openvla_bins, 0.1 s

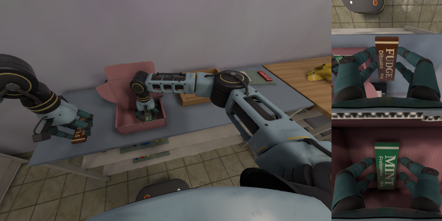R -97 26 604, 0 61 79, -97 18 -14, 52, tips 18 -34 130, 19 34 130, -19 35 131, -19 -34 131. L -301 69 390, 0 61 79, -98 16 -12, 37, tips 19 26 131, 19 -27 131, -19 -27 131, -19 26 131. Base. Camera 512, 0 -61 -79

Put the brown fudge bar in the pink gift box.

127 123 121 128 128 128 120 128 128 128 128 128 128 128 128 128 128 128 128 134 125 133 128 128 128 50 128 128 128 128 128 128 128 128 128 128 128 128 128 128 128
